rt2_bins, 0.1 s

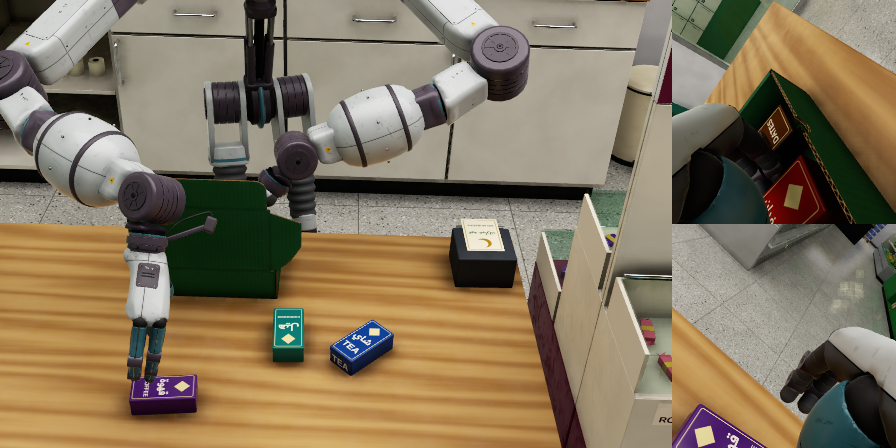R 820 -340 126, -3 -15 -99, 98 -19 0, 85, tips 22 5 154, 30 110 155, 6 111 155. L 496 -146 42, 33 -9 -94, 25 97 0, 53, tips 22 -21 153, 29 -94 154, 6 -95 155. Base. Camera 1943 -324 1152, -79 21 -58, 24 97 2

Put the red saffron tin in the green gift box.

0 128 128 128 128 128 128 73 128 128 128 128 128 128 128 128 128 128 128 127 128 128 128 172 128 135 130 128 124 129 127 126 129 128 128 128
